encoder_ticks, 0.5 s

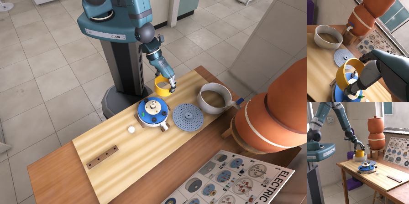R joints -56 26 135 -18 1, 296 381 208, -1 0 -100, 57 82 0, 89, tips 15 -5 124, 21 99 126, 4 98 125. Torso joints 728. Base. Camera 732 419 748, -51 -10 -86, -23 97 2
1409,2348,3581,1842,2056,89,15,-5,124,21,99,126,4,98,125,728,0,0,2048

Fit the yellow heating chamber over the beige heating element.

1521,2444,3537,1789,2048,74,15,10,126,20,89,127,4,92,125,728,0,0,2048
